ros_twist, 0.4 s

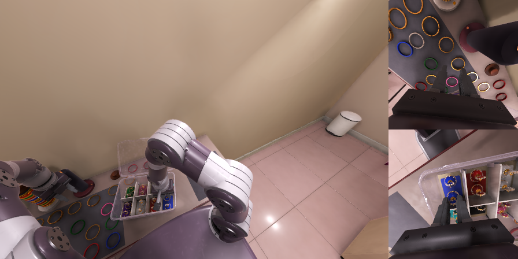R 296 -14 910, 0 -1 -100, 30 95 -1, 19. L 465 383 989, -1 0 -100, 71 -71 0, 30. Base. Camera 16 -34 1618, 64 -32 -70, -44 -90 0

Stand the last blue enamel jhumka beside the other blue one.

right_twist: {linear: {x: 0.000, y: 0.001, z: -0.047}, angular: {x: 0.01, y: 0.00, z: 0.00}}
right_gripper: {position: 0.000}
left_twist: {linear: {x: 0.000, y: 0.000, z: 0.000}, angular: {x: 0.00, y: 0.00, z: 0.00}}
left_gripper: {position: 0.030}
cmd_vel: {linear: {x: 0.000, y: 0.000}, angular: {z: 0.000}}
